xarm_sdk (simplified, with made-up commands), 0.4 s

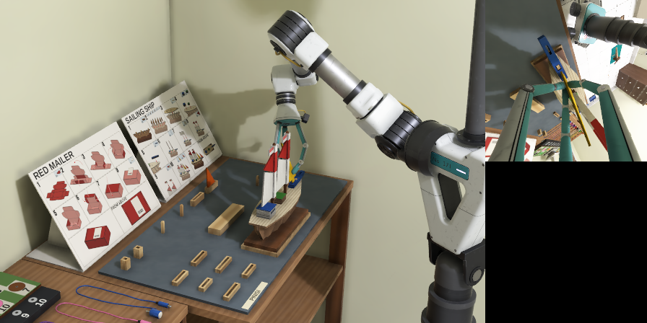R 135 -553 158, 25 49 -83, 30 78 55, 0, tips 0 -5 199, 8 5 200, -5 1 199. Base. Camera 1389 1097 1118, -50 -76 -41, -84 55 1
arm.set_servo_cartesian([135.4, -552.7, 157.5, 146.5, 2.7, 156.8])
arm.set_gripper_position(0)
arm.move_thumb(0.0, -5.1, 199.0)
arm.move_index(7.6, 4.8, 199.5)
arm.move_middle(-4.9, 1.2, 198.6)
base.move(0.0, 0.0, 0.0)

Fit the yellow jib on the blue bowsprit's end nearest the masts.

arm.set_servo_cartesian([137.0, -554.4, 153.6, 146.6, 2.7, 156.8])
arm.set_gripper_position(23)
arm.move_thumb(0.0, 6.2, 194.8)
arm.move_index(-5.2, -7.9, 193.0)
arm.move_middle(8.9, -5.1, 192.6)
base.move(0.0, -0.2, 0.0)
